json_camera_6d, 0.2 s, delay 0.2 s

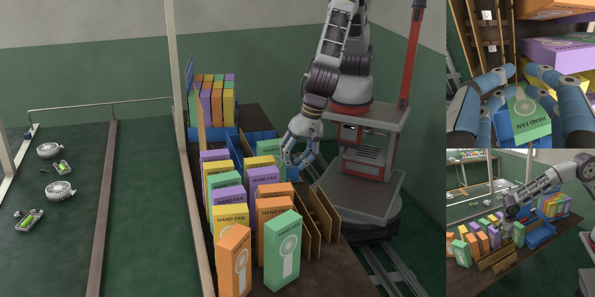R 204 40 1260, -22 88 42, -96 -13 -25, 12, tips 18 -14 146, 18 14 147, -18 14 147, -18 -14 147. Base. Camera 834, -4 -88 -47
{"arm": {"position": [0.204, 0.040, 1.260], "rotation": [0.163, 0.461, -0.872, -0.961, -0.127, -0.247], "gripper": 0.012, "thumb": [0.018, -0.014, 0.146], "index": [0.018, 0.014, 0.147], "middle": [-0.018, 0.014, 0.147], "ring": [-0.018, -0.014, 0.147]}, "base": [0.000, 0.000, 0.000]}

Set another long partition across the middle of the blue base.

{"arm": {"position": [0.224, 0.128, 1.249], "rotation": [0.169, 0.457, -0.873, -0.953, -0.148, -0.263], "gripper": 0.012, "thumb": [0.018, -0.014, 0.146], "index": [0.018, 0.013, 0.146], "middle": [-0.018, 0.014, 0.147], "ring": [-0.018, -0.013, 0.146]}, "base": [0.000, 0.000, 0.000]}
